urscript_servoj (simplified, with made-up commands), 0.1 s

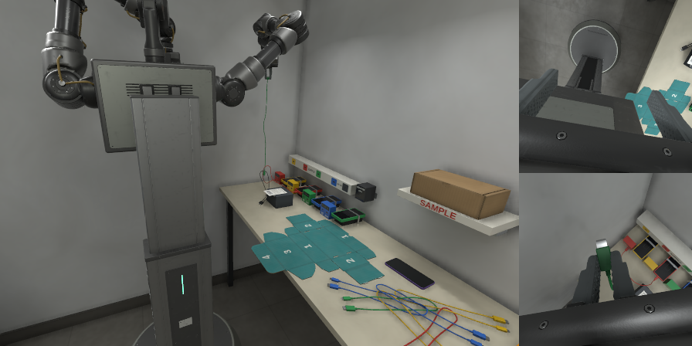R joints 5 130 9 99 -70 15 144, 452 -625 688, 49 -31 -81, -54 -84 0, 15. L joints 162 -3 -103 112 -31 57 -130, 260 -57 639, 0 0 -100, 0 -100 0, 110. Torso joints 912. Base. Camera -950 96 653, 85 -42 -32, -43 -90 3
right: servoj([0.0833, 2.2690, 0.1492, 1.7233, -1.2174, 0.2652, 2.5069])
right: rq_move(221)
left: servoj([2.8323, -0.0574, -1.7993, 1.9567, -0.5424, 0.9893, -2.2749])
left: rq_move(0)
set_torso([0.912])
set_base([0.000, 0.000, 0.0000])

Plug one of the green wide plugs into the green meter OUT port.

right: servoj([0.1006, 2.1991, 0.0796, 1.6814, -1.1995, 0.2205, 2.4181])
right: rq_move(255)
